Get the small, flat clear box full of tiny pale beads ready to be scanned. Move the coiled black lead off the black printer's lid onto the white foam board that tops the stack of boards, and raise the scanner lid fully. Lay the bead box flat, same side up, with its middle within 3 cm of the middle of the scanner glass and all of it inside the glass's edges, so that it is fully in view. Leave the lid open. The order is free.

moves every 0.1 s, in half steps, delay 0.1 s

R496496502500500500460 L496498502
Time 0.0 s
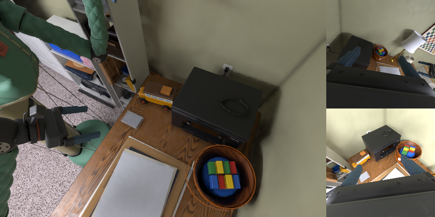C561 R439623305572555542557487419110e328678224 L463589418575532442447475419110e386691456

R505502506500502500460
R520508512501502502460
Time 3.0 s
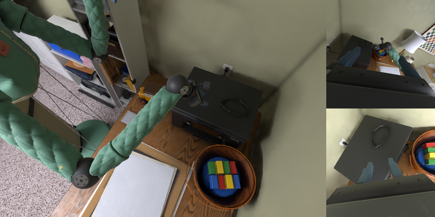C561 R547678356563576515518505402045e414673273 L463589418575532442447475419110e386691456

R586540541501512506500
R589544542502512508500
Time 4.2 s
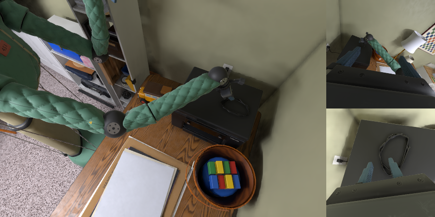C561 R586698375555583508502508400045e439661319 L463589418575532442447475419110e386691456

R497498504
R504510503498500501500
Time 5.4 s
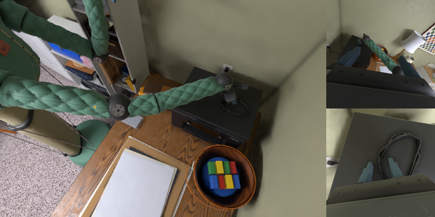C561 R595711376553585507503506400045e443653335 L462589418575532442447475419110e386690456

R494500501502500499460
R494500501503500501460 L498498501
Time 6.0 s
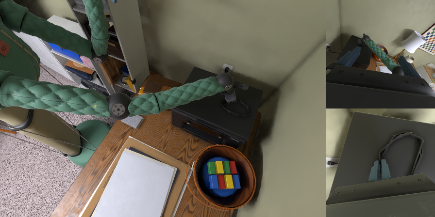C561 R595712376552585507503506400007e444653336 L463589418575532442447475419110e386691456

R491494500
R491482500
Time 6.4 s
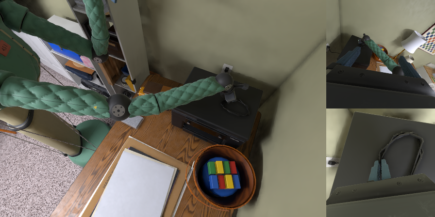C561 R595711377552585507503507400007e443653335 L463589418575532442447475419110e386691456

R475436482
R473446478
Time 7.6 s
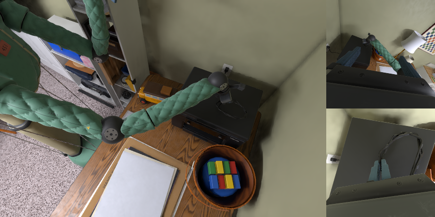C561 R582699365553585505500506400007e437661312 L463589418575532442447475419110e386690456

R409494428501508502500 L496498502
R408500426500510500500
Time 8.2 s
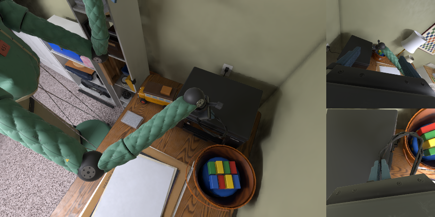C561 R554700342554584501491507401007e419672279 L463589418575532442447475419110e386691456

R408520426499508503500
R407524424500510500500 L496496505
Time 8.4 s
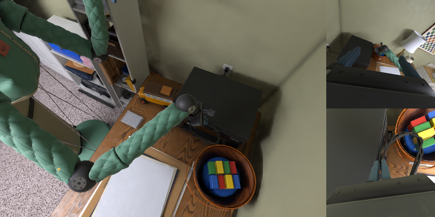C561 R545702334553585499488506401007e412674270 L463589417575532442447475419110e386691456

R408528426500510500500
R410532425500510500500
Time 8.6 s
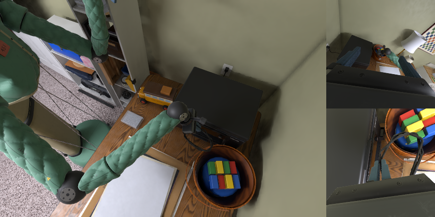C561 R534706324553584497484507402007e400673255 L463589418575532442447475419110e386691457

R411536429500510500500
R414540429500510500500
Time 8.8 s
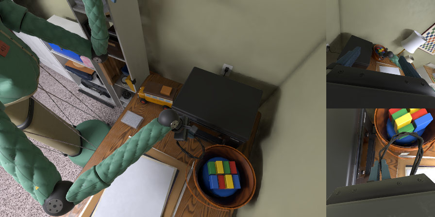C561 R527708319553584496481507402007e396673251 L463589418575532442447475419110e386691457

R411544429498510501500
R414546429499508503500
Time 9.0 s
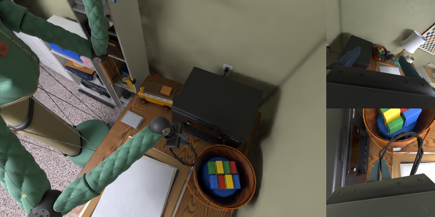C561 R519713311553584494478507403007e388671243 L463589418575532442447475419110e386691457

R415550431499508503500
R418552432500510500500
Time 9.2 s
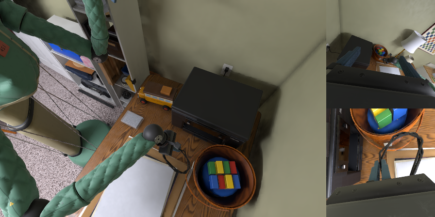C561 R510718304552585492475507403007e380668235 L463589418575532442447475419110e386691457

R419554434500510500500
R420554436500508500500
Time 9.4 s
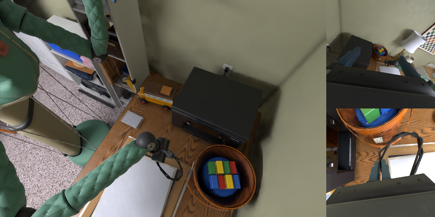C561 R502724297552585490471507404007e373664229 L463589418575532442447475419110e386691457

R420554436498508501500
R418554437498508501500
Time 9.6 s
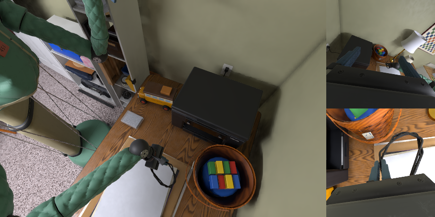C561 R494730290552585489469507405007e366659224 L463589418575532442447475419110e386691457

R416556433498508501500
R421556435500508500500
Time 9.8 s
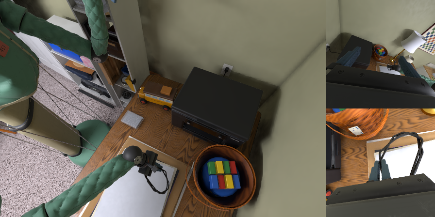C561 R486736283552585487466506406007e361653219 L463589418575532442447475419110e386691457

R420560436500508500500
R424564440500508500500
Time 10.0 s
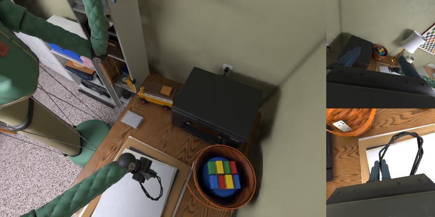C561 R478743276551585486463507407007e357647215 L463589418575532442447475419110e386691457

R428572443498510501500
R443584455498512501500e471540506
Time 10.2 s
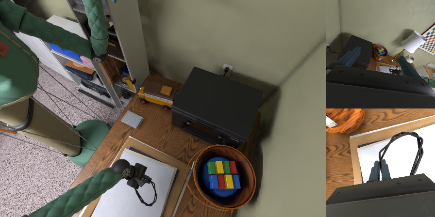C561 R471750270551585485461507408007e353643213 L463589418575532442447475419110e386691457

R458592467500512500500
R475584482500510500500
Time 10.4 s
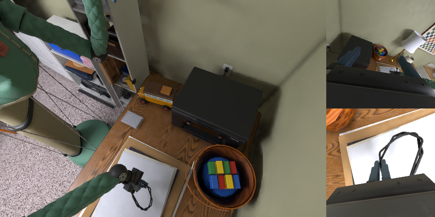C561 R465759265550585482457506410007e350645212 L463589418575532442447475419110e386691457

R485566492
R492544497
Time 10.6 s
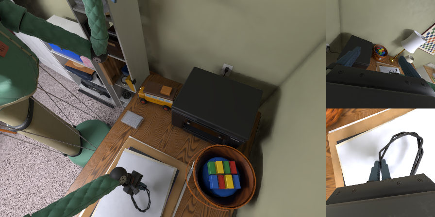C561 R464768264549585481454507411007e347653214 L463589418575532442447475419110e386691457

R496528500
R498510501
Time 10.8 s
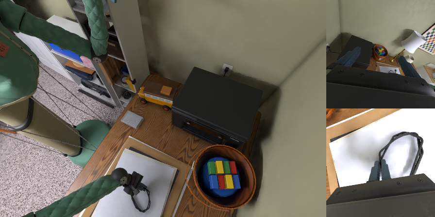C561 R463773263549585481454506411007e345659217 L463589418575532442447475419110e386691457

R496500502 L496496502
hold
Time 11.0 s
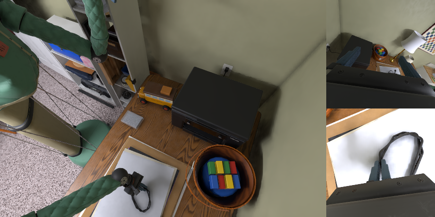C561 R463774263549585481454506411007e345660217 L463589418575532442447475419110e386691457

hold
hold
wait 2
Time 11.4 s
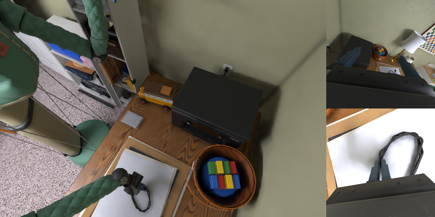C561 R463774263549585481454506411007e345660217 L463589418575532442447475419110e386691457

R494492501
hold
hold
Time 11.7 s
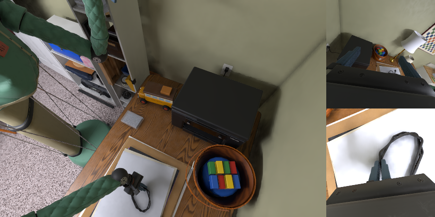C561 R463774263549585481454506411007e344660217 L463589418575532442447475419110e386691457

hold
R498496501500502500528
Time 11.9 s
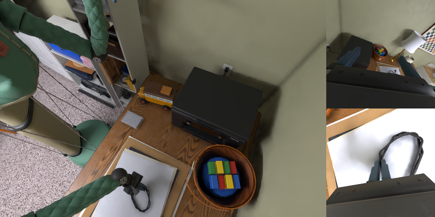C561 R463774263549585481454506411007e344659217 L463589418575532442447475419110e386691457

hold
hold
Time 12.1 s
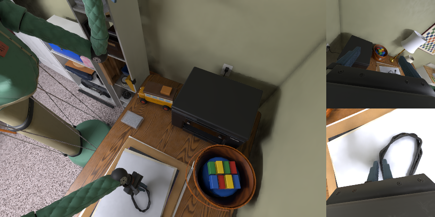C561 R463774263549585480453507412024e344660217 L463589418575532442447475419110e386691457

hold
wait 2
R498478501
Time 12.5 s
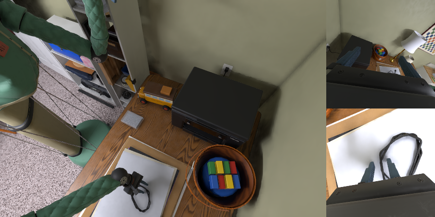C561 R463774263549585480453506412035e344660217 L463589418575532442447475419110e386691457

R499458503499498498500e513474491
R505428506498494496500e522446482
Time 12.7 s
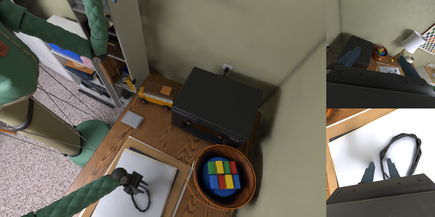C561 R463771263549585480453507412035e345659216 L463589418575532442447475419110e386691457

R513412516498488496465
R529408530498478492500
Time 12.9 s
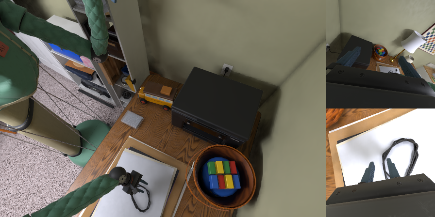C561 R464764264551584481456507411035e346653214 L463589418575532442447475419110e386691457

R542420546497472490500
R552432561498472492500
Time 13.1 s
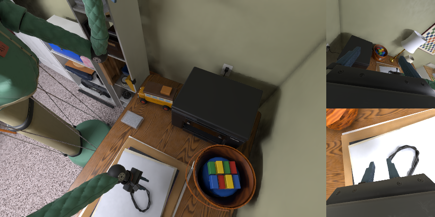C561 R467755268555583485464507407023e349645212 L463589418575532442447475419110e386691457

R564438573498476492500 L496498502
R564448577498480492500e533554528
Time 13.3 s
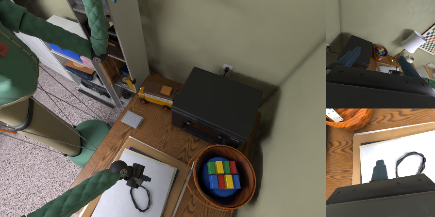C561 R473748275558581490474507404000e352643212 L463589418575532442447475419110e386691457

R567452578499482494500
R568454580499480494500
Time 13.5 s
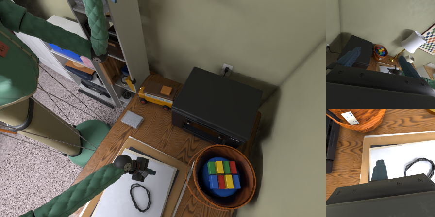C561 R480744283561579493480507402000e354648215 L463589418575532442447475419110e386691457

R567456582498480492500
R567456582498478492500
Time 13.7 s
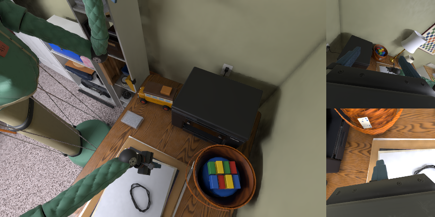C561 R488740291562578497487507401000e358653218 L463589418575532442447475419110e386691457

R568456584498478492500
R567456582498478492500
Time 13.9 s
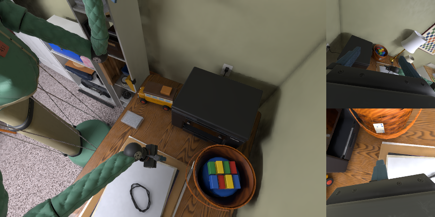C561 R495735299564576502495506400000e362659222 L463589418575532442447475419110e386691457

R567456582498478492500e561544552
R568458580498480492500e563538553
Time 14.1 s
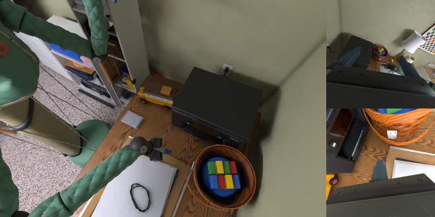C561 R502731308566575506503506400000e367664227 L463589418575532442447475419110e386691457

R573460580498480492500
R574466579498478492500
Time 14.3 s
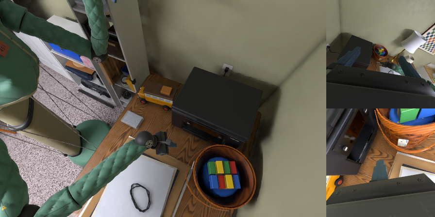C561 R510728316567573511511505401000e373667231 L463589418575532442447475419110e386691457

R580470576498476492500
R582482568498474492500
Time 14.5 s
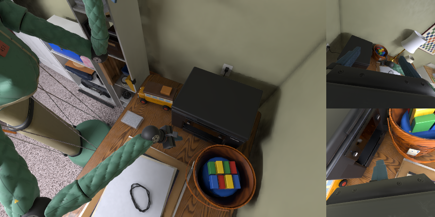C561 R518725324568571515519503402000e379671237 L463589418575532442447475419110e386691457

R588490562499472489500
R581500548500476491500
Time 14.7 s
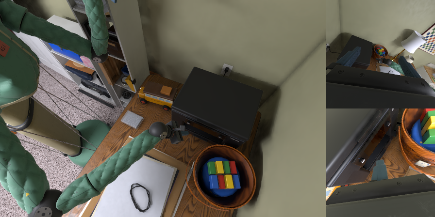C561 R527723331568570522528502404000e386673243 L463589418575532442447475419110e386691457

R568504537499482494500e559508557
R550502524498490496500e550506549
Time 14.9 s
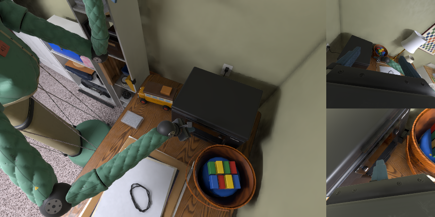C561 R536724336568568527536501407000e392675249 L463589418575532442447475419110e386691457

R537500515e537508542
R527498513e531510538
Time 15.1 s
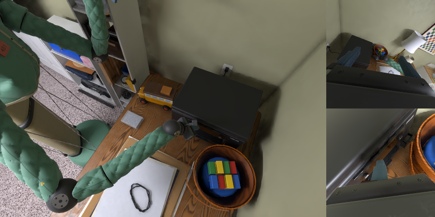C561 R541725339568567529539500408000e397675253 L463589418575532442447475419110e386691457

R523494513501500497500
R513496507
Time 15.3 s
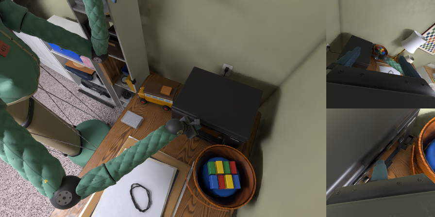C561 R545725340568567529539500408000e399675256 L463589418575532442447475419110e386691457

hold
R498496501
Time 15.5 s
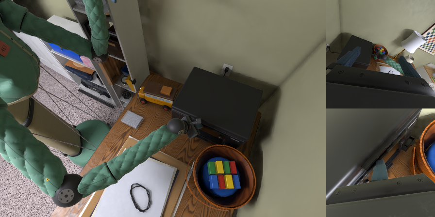C561 R546725340569567529539500408000e400676257 L463589418575532442447475419110e386691457

hold
R496494502
R496482502
R496468502
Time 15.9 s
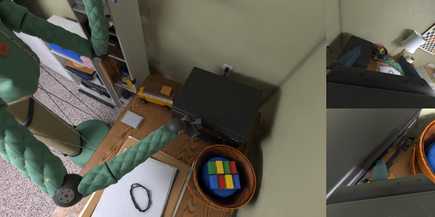C561 R546725340569567529539500408000e400676258 L463589418575532442447475419110e386691457

R497448504
R498432505
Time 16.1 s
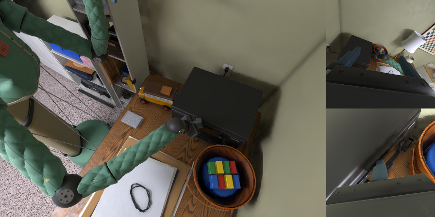C561 R546721340569567529539500408000e401674257 L463589418575532442447475419110e386691457

R502408508500500500500
R505398513
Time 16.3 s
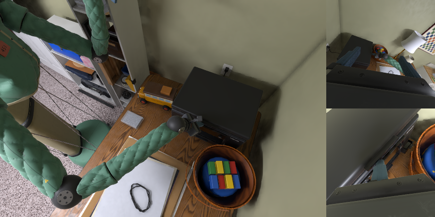C561 R546717341568567529539500408000e401673256 L463589418575532442447475419110e386691457

R508388520
R511392526
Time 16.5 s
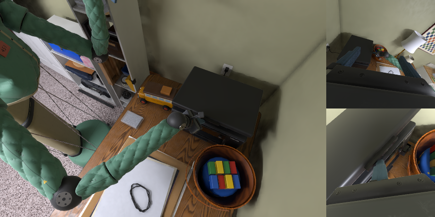C561 R546707342568567529539500408000e403670255 L463589418575532442447475419110e386691457

R514394531
R518398536e547474534
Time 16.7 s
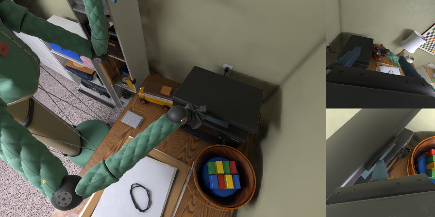C561 R547697344568567529539500408000e405667256 L463589418575532442447475419110e386691457

R521398541
R525402544
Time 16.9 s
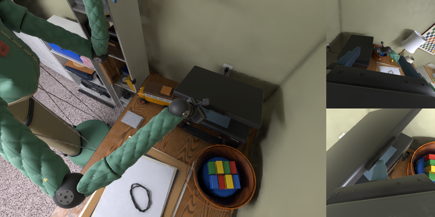C561 R549687347568567529539500408000e409664258 L463589418575532442447475419110e386691457

R530408545
R537408546
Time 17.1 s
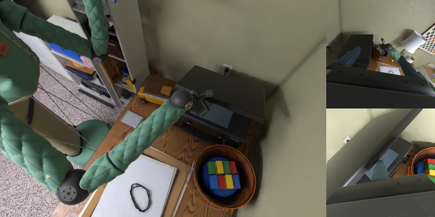C561 R551678351568567529539500408000e413662261 L463589418575532442447475419110e386691457

R540412551
R537416555
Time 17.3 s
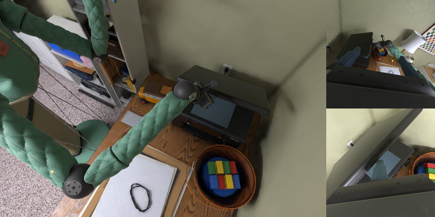C561 R555669356568567529539500408000e418659266 L463589418575532442447475419110e386691457

R535416563
R534420566
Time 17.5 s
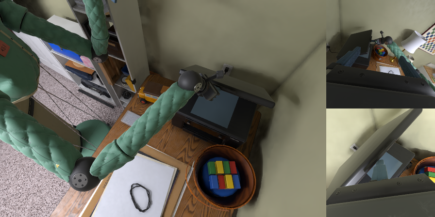C561 R559661361568567529539500408000e423657271 L463589418575532442447475419110e386691457

R531426565
R529434561
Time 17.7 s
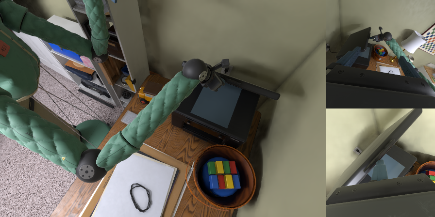C561 R564652369568568529539500408000e431653282 L463589418575532442447475419110e386691457

R521448550
R514462536
